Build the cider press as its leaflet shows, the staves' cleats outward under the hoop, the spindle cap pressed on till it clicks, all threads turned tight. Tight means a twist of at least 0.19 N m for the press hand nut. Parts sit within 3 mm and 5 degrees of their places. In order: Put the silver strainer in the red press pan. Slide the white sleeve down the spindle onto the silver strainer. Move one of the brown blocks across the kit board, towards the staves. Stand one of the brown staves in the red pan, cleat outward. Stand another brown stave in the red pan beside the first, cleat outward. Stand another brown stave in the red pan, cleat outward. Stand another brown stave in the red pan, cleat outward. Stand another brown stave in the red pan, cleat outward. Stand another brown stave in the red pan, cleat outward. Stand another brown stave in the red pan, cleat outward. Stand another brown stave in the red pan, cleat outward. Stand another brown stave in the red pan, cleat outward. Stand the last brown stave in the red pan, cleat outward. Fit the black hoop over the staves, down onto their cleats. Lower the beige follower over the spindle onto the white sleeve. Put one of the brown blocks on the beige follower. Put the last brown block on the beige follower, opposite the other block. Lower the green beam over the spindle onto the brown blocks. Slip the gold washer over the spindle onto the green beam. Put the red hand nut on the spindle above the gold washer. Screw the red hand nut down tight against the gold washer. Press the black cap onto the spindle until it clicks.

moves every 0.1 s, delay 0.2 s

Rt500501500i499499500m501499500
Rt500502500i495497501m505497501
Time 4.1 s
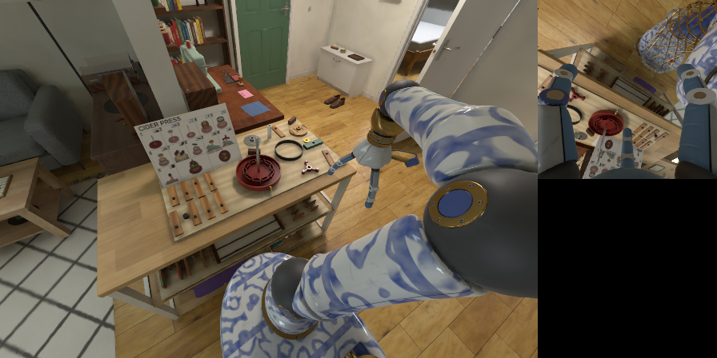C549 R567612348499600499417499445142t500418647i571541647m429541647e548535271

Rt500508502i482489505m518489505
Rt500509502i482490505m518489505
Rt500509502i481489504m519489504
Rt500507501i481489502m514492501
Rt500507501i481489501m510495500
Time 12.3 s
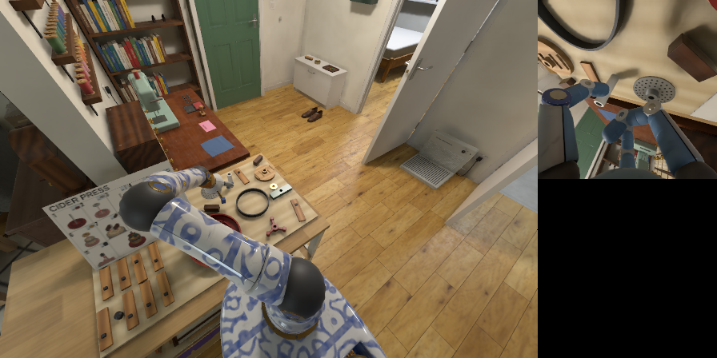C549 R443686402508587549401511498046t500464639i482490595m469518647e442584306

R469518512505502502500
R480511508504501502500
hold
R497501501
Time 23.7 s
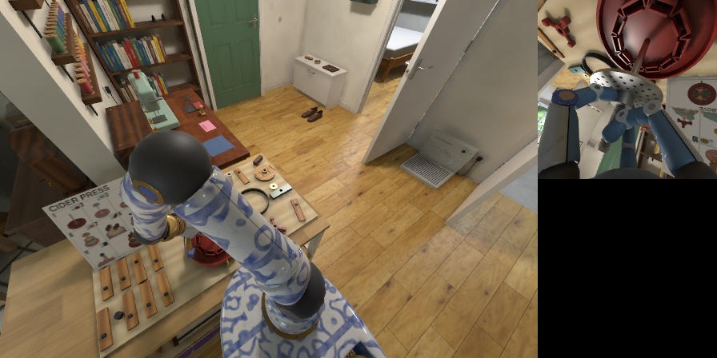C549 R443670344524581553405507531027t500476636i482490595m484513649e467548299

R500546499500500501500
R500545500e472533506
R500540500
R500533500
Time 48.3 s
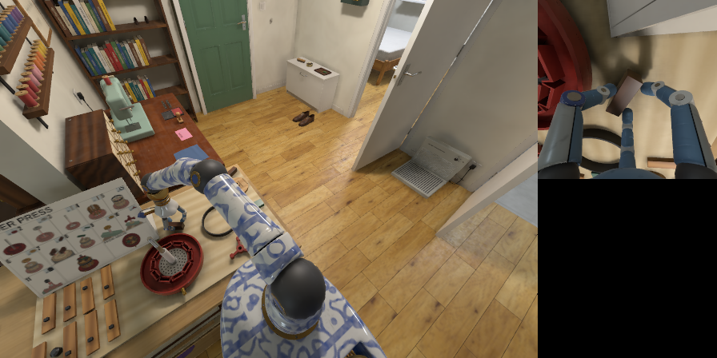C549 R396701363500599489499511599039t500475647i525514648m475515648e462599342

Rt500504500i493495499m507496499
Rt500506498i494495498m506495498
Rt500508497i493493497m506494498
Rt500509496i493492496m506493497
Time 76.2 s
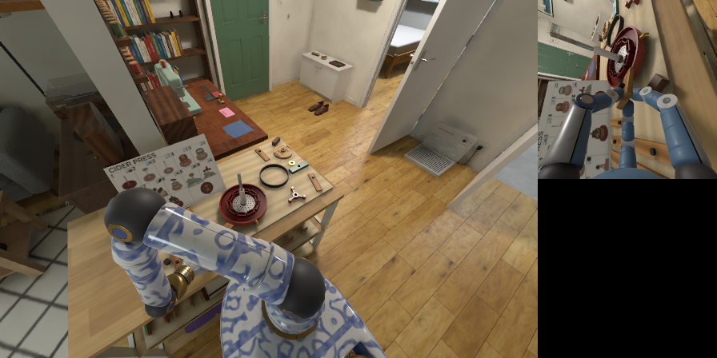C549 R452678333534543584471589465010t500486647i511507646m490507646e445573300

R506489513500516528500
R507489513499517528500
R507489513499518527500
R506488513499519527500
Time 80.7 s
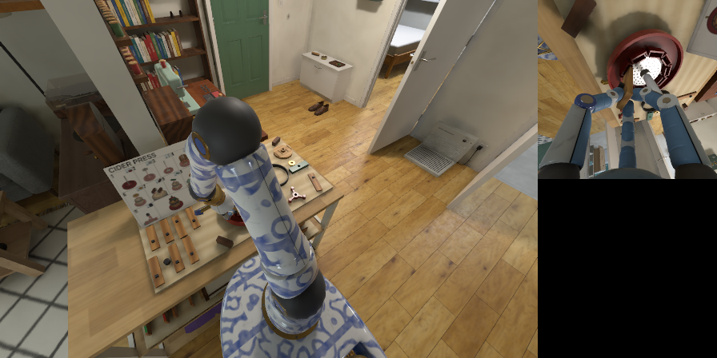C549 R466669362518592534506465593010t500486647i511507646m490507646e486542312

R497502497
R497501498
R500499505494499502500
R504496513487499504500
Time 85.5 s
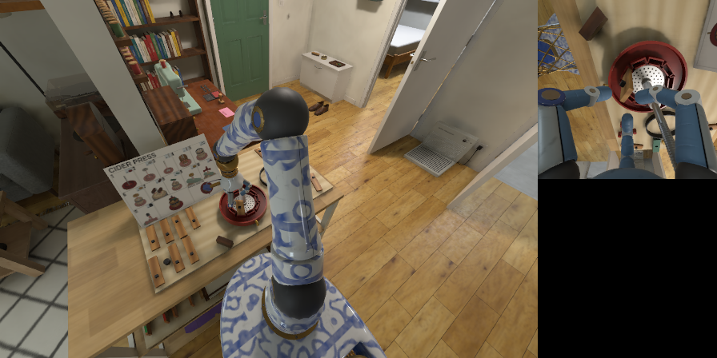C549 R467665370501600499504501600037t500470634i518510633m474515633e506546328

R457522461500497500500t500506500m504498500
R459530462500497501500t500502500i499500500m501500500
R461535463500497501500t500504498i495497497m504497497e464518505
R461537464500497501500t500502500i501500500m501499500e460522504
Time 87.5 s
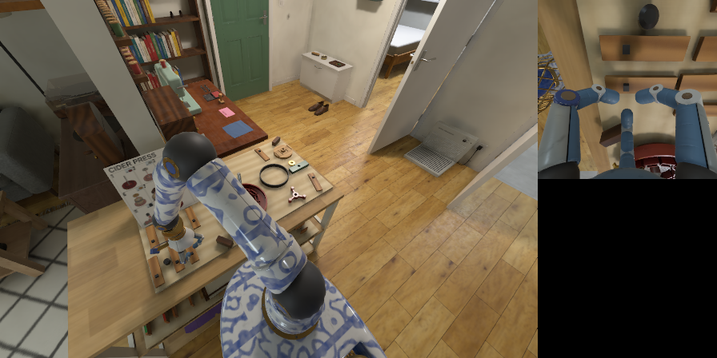C549 R424697331500600501493499600025t500479633i518510632m482510633e463565323

R500519500
R500510499500501500500
hold
hold
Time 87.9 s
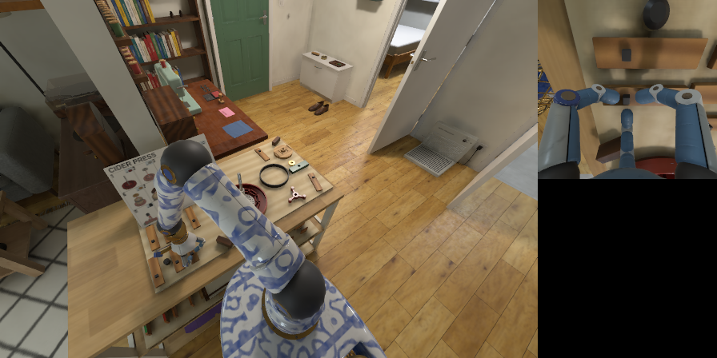C549 R423706330500600499493501600025t500479633i518510632m482510633e459571324

Rt500503500i498499500m503499500
Rt500505500i496498500m505498500
Rt500505500i496498500
Rt500504500i496498500m504498500
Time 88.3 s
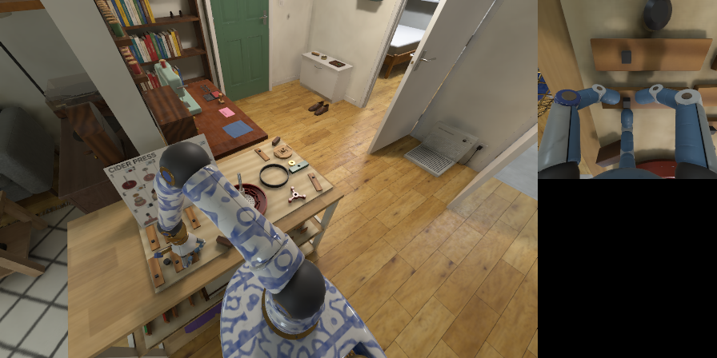C549 R423706330500600499494501600021t500482633i517509633m484509633e459571324

Rt500504500i496498500m504497500
Rt500504500i496498500m504497500
Rt500499500i496497500m504497500
Rt500500499i499499499m501500499
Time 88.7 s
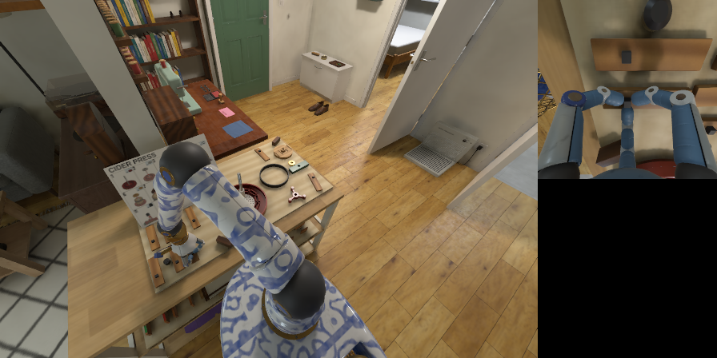C549 R423706330500600499494501600011t500487633i512507633m489506633e459571324

Rt500504497i496498496m504498496
Rt500508496i492496494m508496494
R500498500t500509495i490494493m510494493
R500489501
R501479501t500505497i493495495m506496496
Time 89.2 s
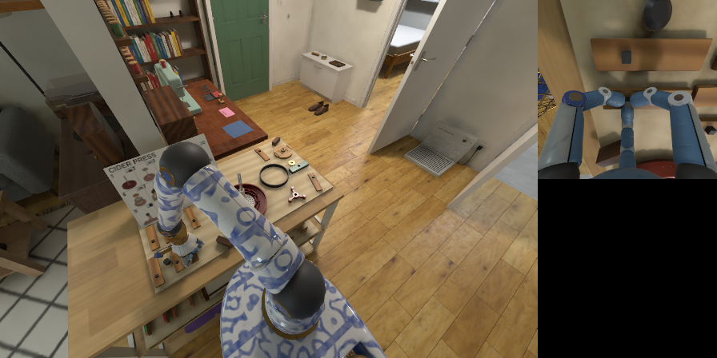C549 R423706330500600499494501600008t500488632i511507632m490506632e460571324

R506475502498504501500
R512477504496510501500
R520479508492517501500i493495494
R527480511489524502500t500506496i492494494m507495495
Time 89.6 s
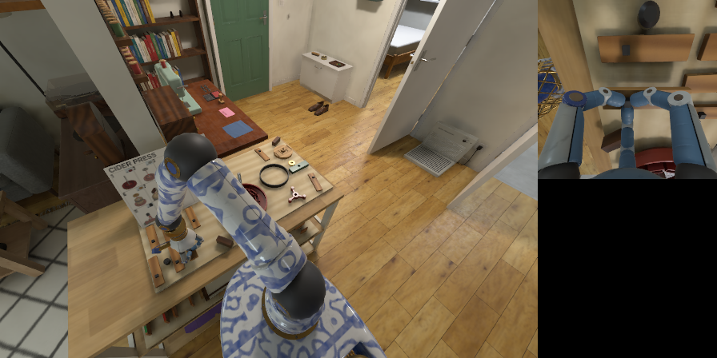C549 R426697331499600497500503600008t500488632i511507632m490506632e466564325

R533480513487528501500t500507495i491493492m508495494
R536481513486530500500m509495494
R537486514485530499500e549497525
R536493514484529498500
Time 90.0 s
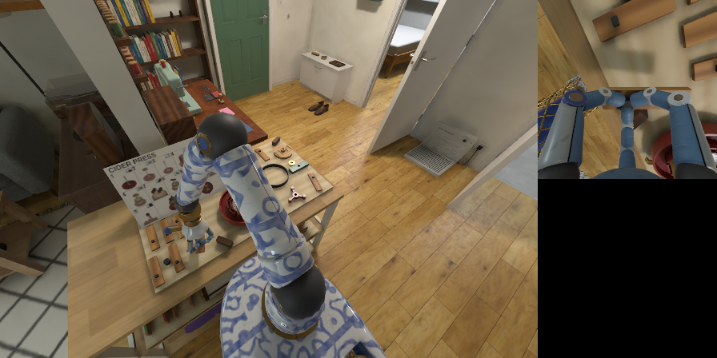C549 R436689334494599484532517593008t500488632i511507632m490506632e479559331

R533503513484527497500
R527512510487522496500
R519517509491515496500t500505497i494495495m505496497
R513519509494509498500
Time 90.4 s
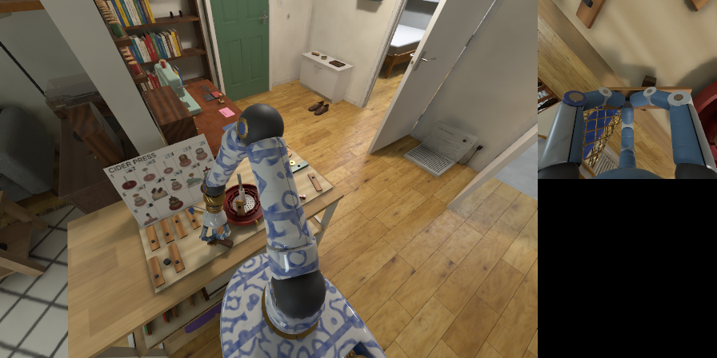C549 R450688339487594467566533567008t500488632i511507632m490506632e497560341

R508519509
R505517507
R502510504
hold
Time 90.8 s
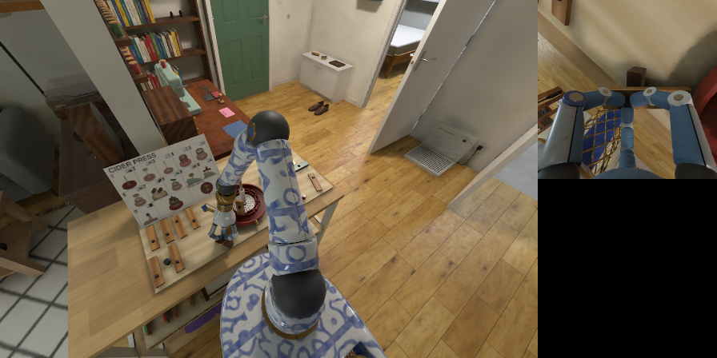C549 R455696343486591462574535557008t500487632i511507632m490506632e501567348

R500500500
hold
R500500500500501500500t500504497i495496496m504497497
Rt500501499i498498499m501499499
Rt500499500i501500500m499500500
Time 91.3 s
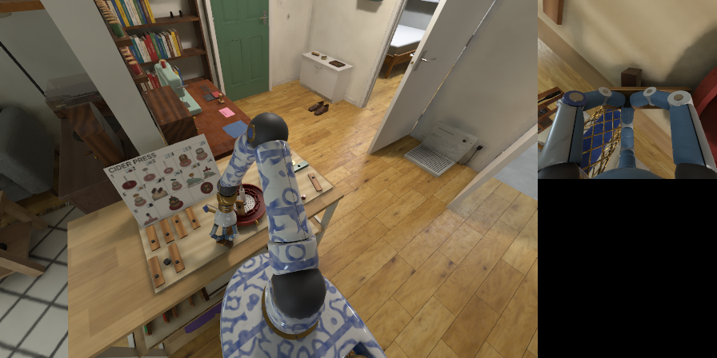C549 R456698343486591462574535557008t500487632i511507632m490506632e501570349

Rt500499500i501501500m499501500
Rt500498500i502501500m498501500
Rt500498500i502501500m498501500
Rt500494500i505503500m495503500
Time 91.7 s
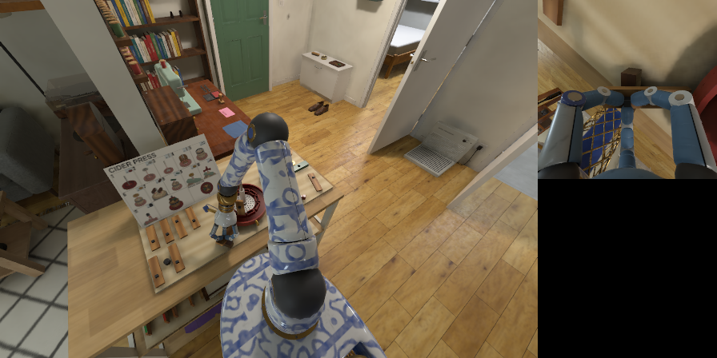C549 R456698343485591462575535556012t500486633i512508633m489506632e501570349

Rt500490500i509505500m491506500
hold
Rm494503500
Ri502501500
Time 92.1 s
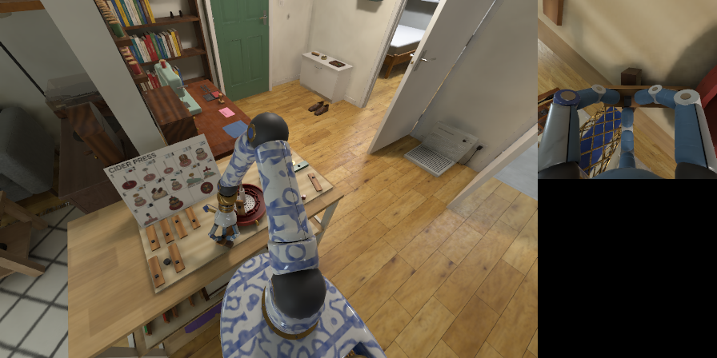C549 R456698343485591462575535556030t500476633i520512633m481511632e501570349

hold
hold
hold
hold
R500499500
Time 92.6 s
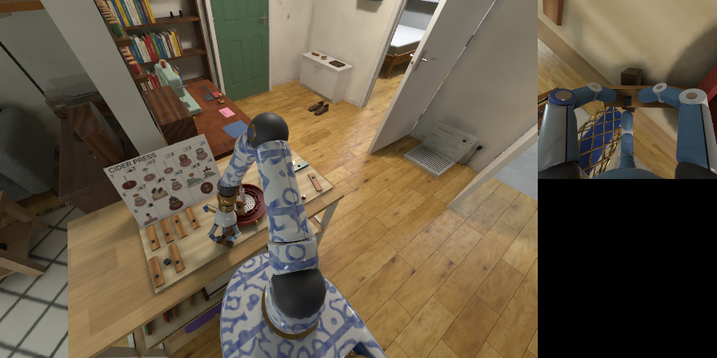C549 R456698343485591462575535556034t500475633i522513633m478512632e501570349

R500498501
R501491503
R502485506501499500500
R502485505503495501500
R501489502505490502500
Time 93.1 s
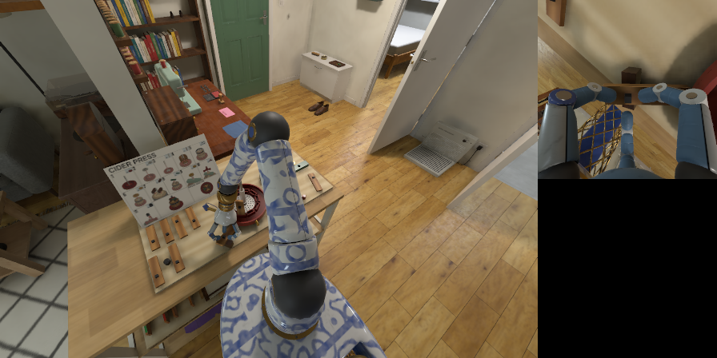C549 R456695344485591462575535556034t500475633i522513633m478512632e501568349

R499493498509484503500
R498495496512478503500
R498496495514474503500e488486485
R498496495515472502500e486485483
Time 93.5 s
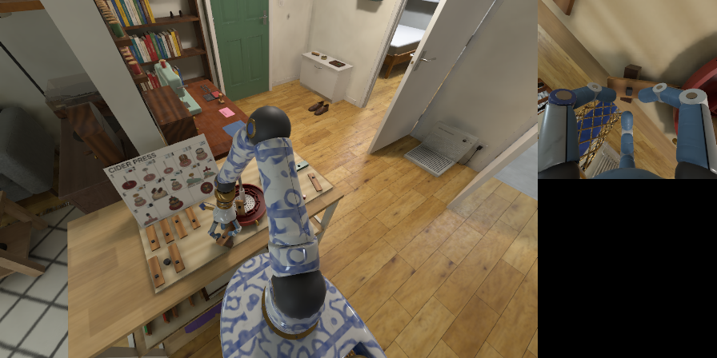C549 R456691345489595471559530575034t500475633i522513633m478512632e500562343

R497496494515471501500
R497495493514470500500
R497496494513470498500
R498496494513470497500
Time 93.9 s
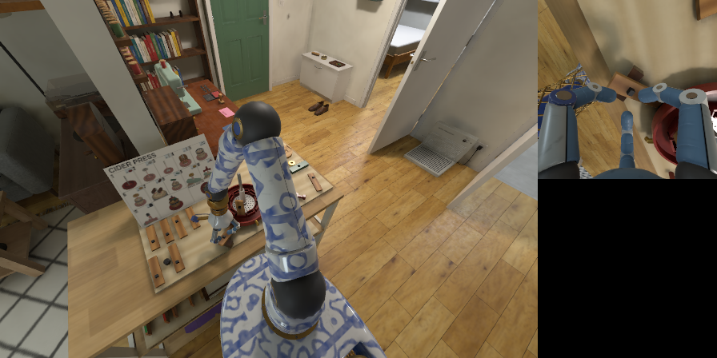C549 R455690343495599486526515596034t500475633i522513633m478512632e495557338

R498496494513470495500
R498496494512470494500
R497496494512471493500
R497496494511471492500e474495468
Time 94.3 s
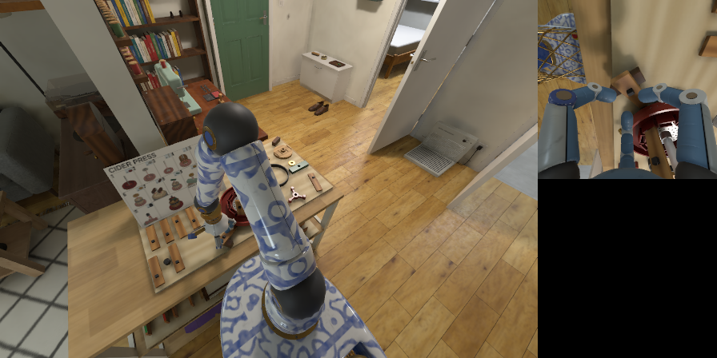C549 R455688341502600506476495597034t500475633i522513633m478512632e482551324

R497497493511470490500e475498470
R498498494511471489500e476500470
R498499494510472487500e476503471
R498500494509472486500e478505475
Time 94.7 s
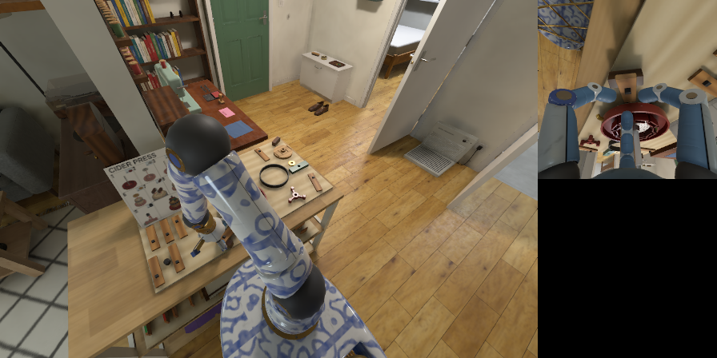C549 R454687339509597524437487576034t500475633i522513633m478512632e472549311

R498501495509472485500e479507479
R498502495509472484500
R498503494508473483500
R498504494507475482500
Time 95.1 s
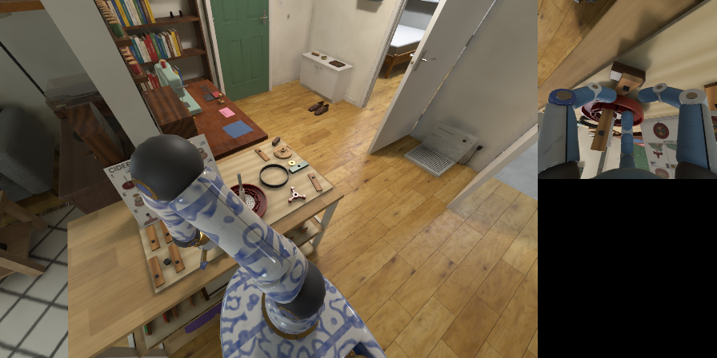C549 R453687338515590541409496542034t500475633i522513633m478512632e463552301

R498504494507475481500
R498505494507475479500
R499505494506476478500
R499505495506478478500
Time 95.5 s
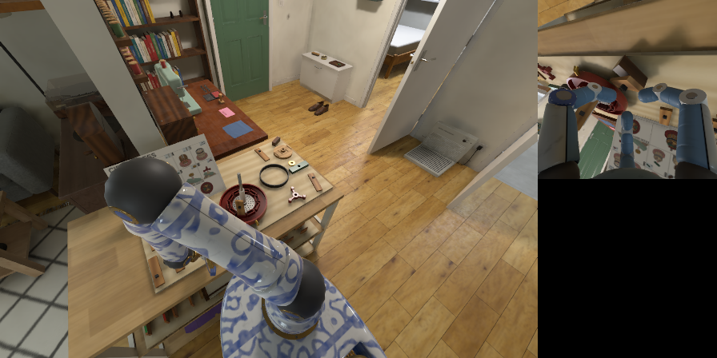C549 R453688336520582554402517511034t500475633i522513633m478512632e457556297

R498505495506479477500
R498505494505479475500
R499505495504480475500
R499506495504481474500
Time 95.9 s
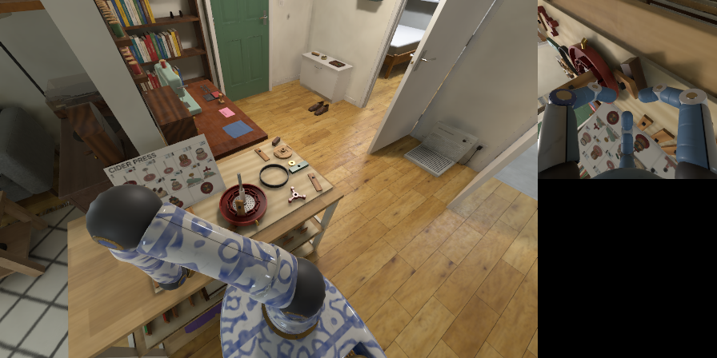C549 R452690334526567569418553480034t500475633i522513633m478512632e447567290

R499506495504483473500
R498505495504484472500
R499505495503485473500
R499505496503487474500
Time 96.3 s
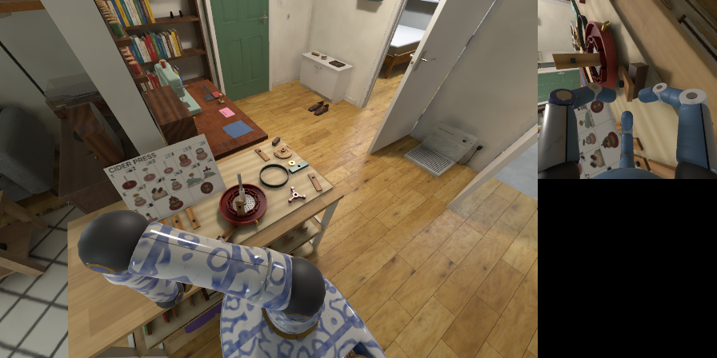C549 R451691332531552580452581466034t500475633i522513633m478512632e440578285

R499504497502490480500
R500503498501494486500
R501501499501497493500
hold
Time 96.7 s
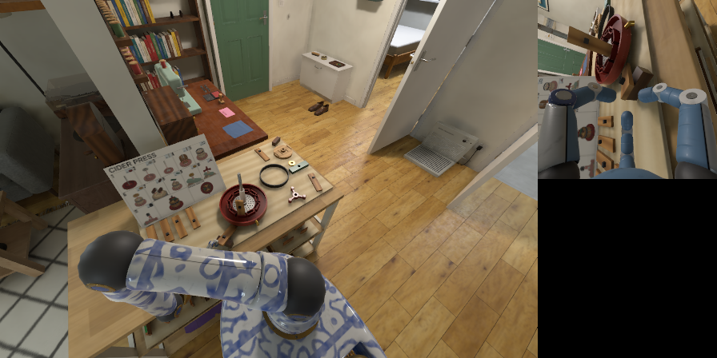C549 R451693331532541585482591463034t500475633i522513633m478512632e437585282

hold
R500500500
Rt500506501i497498501m504498501
hold
Rt500507500i497498501
Rt500506499i497498501m504498501
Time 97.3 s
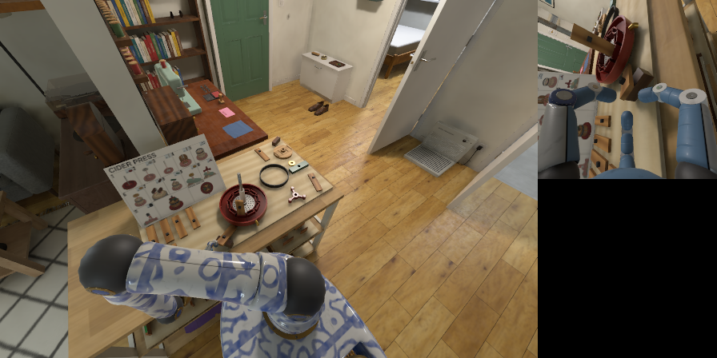C549 R451693331533539586486592463032t500476633i521512633m479512633e436587281

Rt500504500i497498501
Ri497498501m504498501
Rt500500501i496498501m504498501
hold
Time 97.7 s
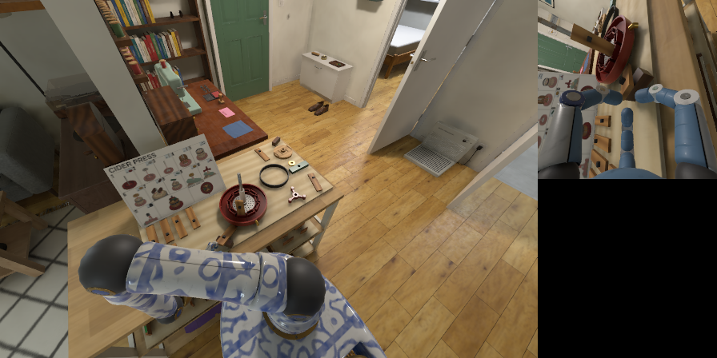C549 R451693331533539586486592463020t500485633i517510635m484509634e436587281

Rt500500501i498499501m501499501
Rt500500501i499500502m500500502
Ri500500502m499501502
Rt500499501i501500502m499501502
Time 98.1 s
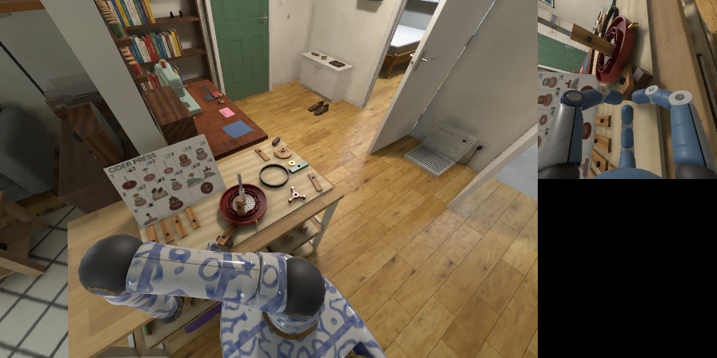C549 R451693331533539586486592463017t500484635i515508638m486508637e436587281

Ri502501502m498501502
Rt500499502i503502504m497501504
R501503504500500499500m497502504
R502506508501501498500i503502503m497502503
R503507511t500500501i503502503m497502503
R504505512i503502503m497502503
R503503508t500498502i503502503m497502503
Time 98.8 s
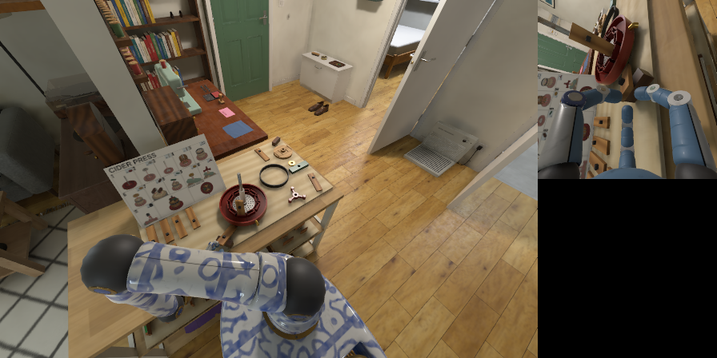C549 R451694333534538586487592464022t500483637i518510642m483510641e436589282

R501501503t500494506i503502503m497502503
Rt500493507
Rt500493506
Rt500504503i494497501m506497501
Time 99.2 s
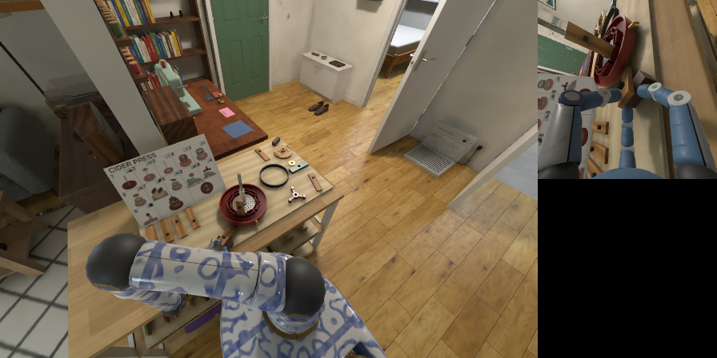C549 R452696336534538586487593464032t500479642i522513646m478513646e435591284

Rt500506503i494496501m506497501
Rt500507502i494496501m506497501
Rt500508500i493495499m507496500
Rt500507499
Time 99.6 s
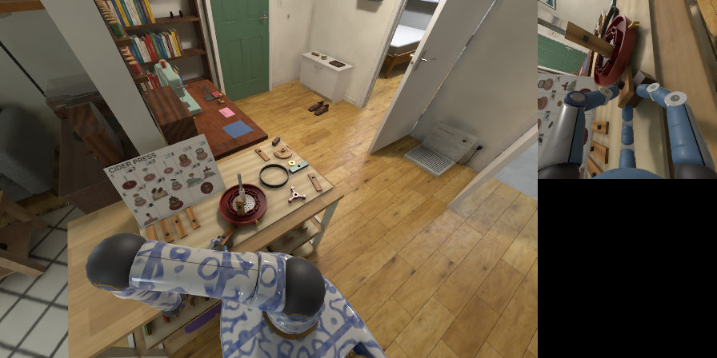C549 R452696336534538586487593464027t500480647i519511647m481511647e435591284

Rm504497499
Rt500506498i494496498m504497498
Rt500508497i492495497m505495497
Rt500510497i491493497m506493497
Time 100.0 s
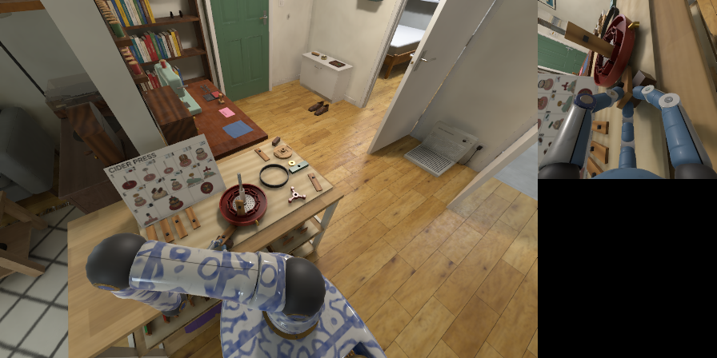C549 R452696336534538586487593464015t500486648i514509647m487509647e435591284

Rt500511496i492492497m506492497
Rt500512494i495491496m506491496
Rt500513493i497490496m506490496
hold
